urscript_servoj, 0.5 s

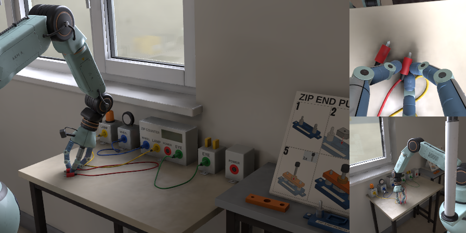R joints -17 55 89 19 51 -55, 400 204 14, -40 18 -90, 53 84 -7, 12, tips 0 -19 147, 10 6 147, -8 8 143. Torso joints 286. Base. Camera -389 -1087 653, 68 67 -30, 70 -72 -3
servoj([-0.2886, 0.9655, 1.5550, 0.3360, 0.8832, -0.9607])
rq_move(234)
set_thumb([0.000, -0.019, 0.147])
set_index([0.010, 0.006, 0.147])
set_middle([-0.008, 0.008, 0.143])
set_torso([0.286])
set_base([0.000, 0.000, 0.0000])

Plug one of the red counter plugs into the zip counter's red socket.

servoj([-0.2892, 0.9419, 1.5825, 0.3502, 0.8778, -0.9724])
rq_move(193)
set_thumb([0.000, 0.017, 0.123])
set_index([-0.028, -0.017, 0.107])
set_middle([0.024, -0.014, 0.112])
set_base([0.000, 0.000, -0.0001])
